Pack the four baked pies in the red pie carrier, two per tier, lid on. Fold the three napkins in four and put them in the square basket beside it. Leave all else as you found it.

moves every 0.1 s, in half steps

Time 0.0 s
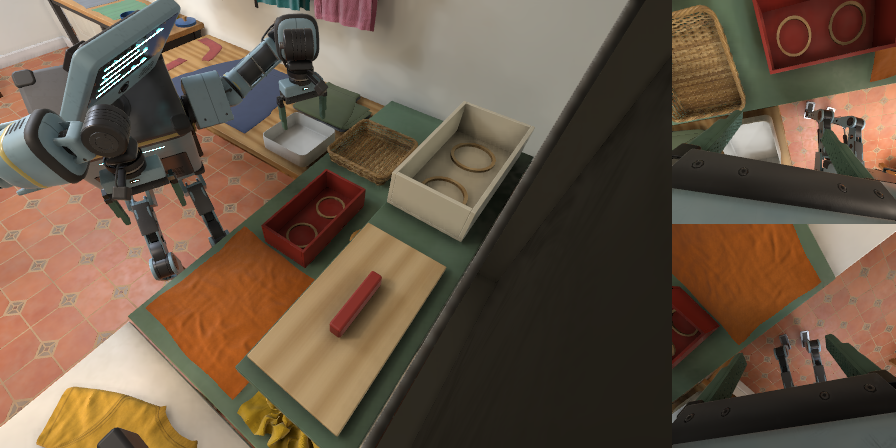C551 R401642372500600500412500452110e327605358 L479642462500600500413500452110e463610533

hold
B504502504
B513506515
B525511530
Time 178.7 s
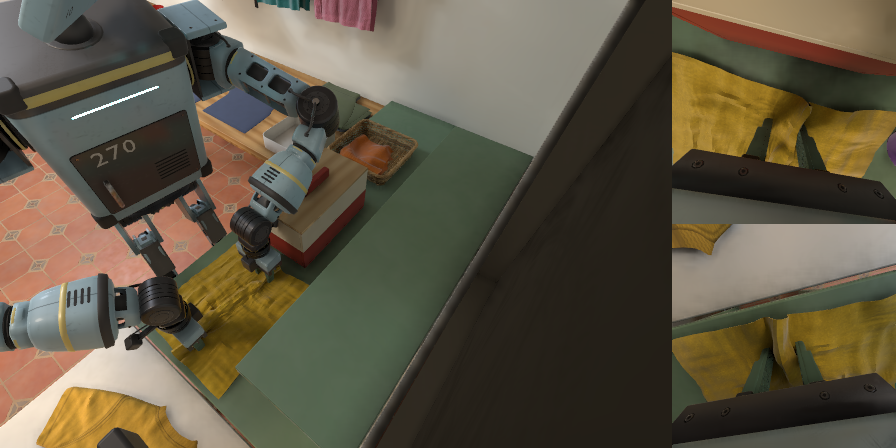C551 R419701320500600500420500560032e351618297 L455700367500600500580500440032e492609424

hold
R500502500500500500495 L500502500500500500496
hold
hold
hold
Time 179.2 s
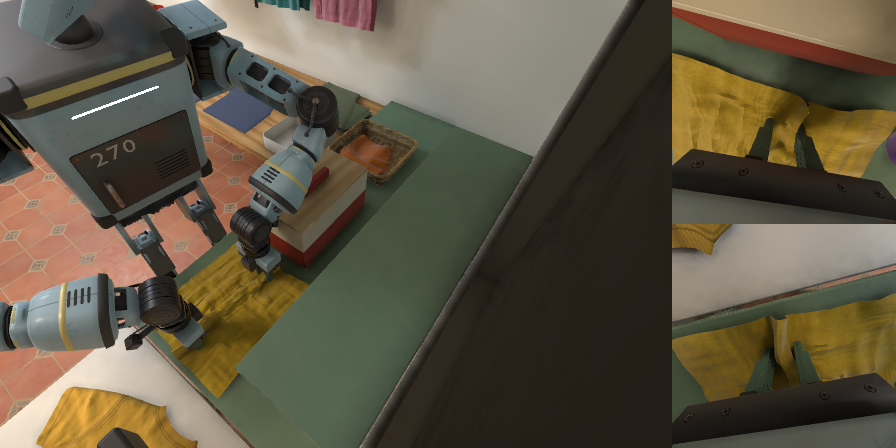C551 R419701320500600500420500560028e351618297 L455700367500600500580500440028e492609424

R500502500500500500496 L500502500500500500496
hold
hold
hold
R500502500500500500496 L500502500500500500495
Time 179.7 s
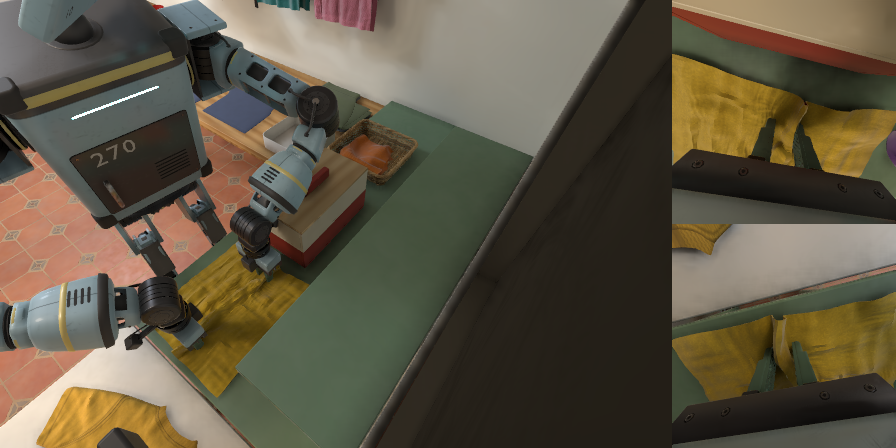C551 R419701320500600500420500560020e351618297 L455700367500600500580500440019e492609424

hold
hold
hold
R500502500500500500496 L500502500500500500496
hold
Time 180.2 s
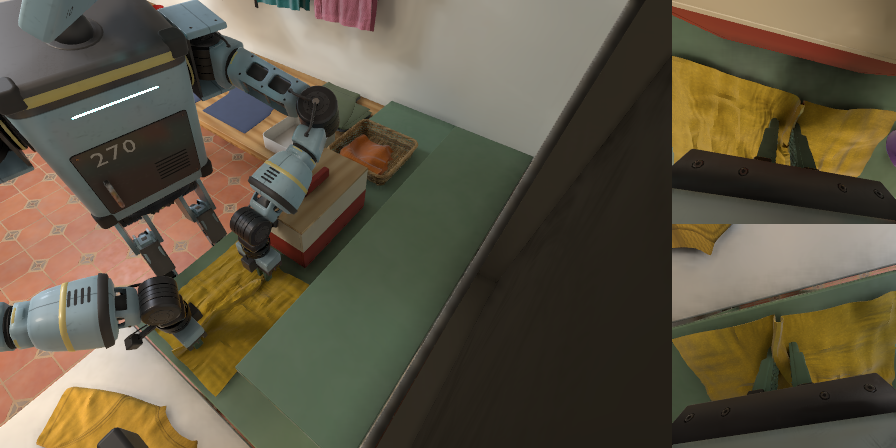C551 R419701320500600500420500560016e351618297 L455700367500600500580500440015e492609424

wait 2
R501502499500500500495 L499502501501500501495
hold
L500504500500500500500
hold
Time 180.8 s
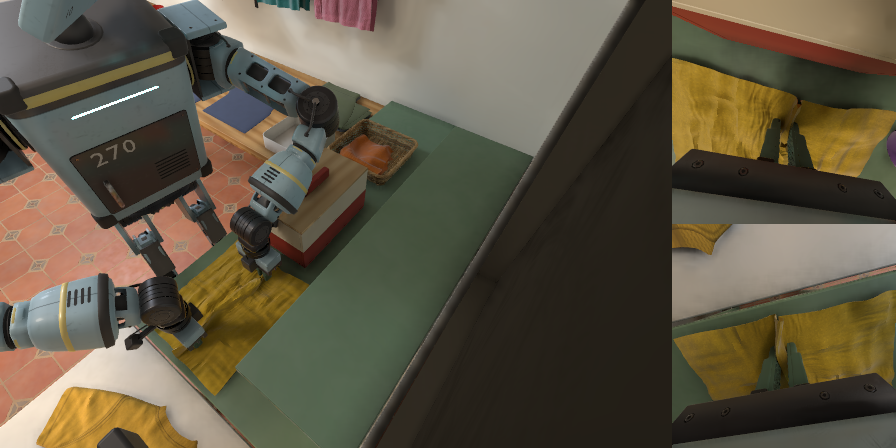C551 R419701320500600500420500560011e351618297 L455700367500600500580500440011e492609424

R500502500500500500495 L500504500500500500494
R500502500500500500495 L500504500500500500494
R500502500500500500495
hold
